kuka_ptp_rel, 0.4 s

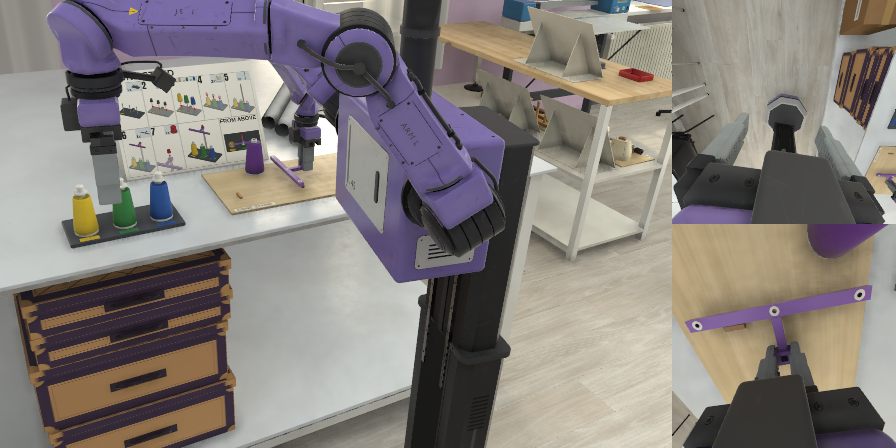R joints 133 49 -81 99 75 -54 -129, 41 -686 921, 0 0 -100, 17 -99 0, 19. L joints 151 -4 19 63 28 -107 53, 555 113 1288, 0 0 -100, 0 -100 0, 94. Torso joints 823. Base. Camera 532 1013 1689, -29 -83 -48, -95 31 4

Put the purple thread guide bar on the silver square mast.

R: PTP_REL {A1 1.59, A2 -13.34, A3 -5.24, A4 5.61, A5 -1.62, A6 -9.41, A7 2.53}
R: GRIP(0.0)
L: PTP_REL {A1 -0.21, A2 -0.21, A3 0.05, A4 -0.32, A5 0.10, A6 -0.17, A7 0.19}
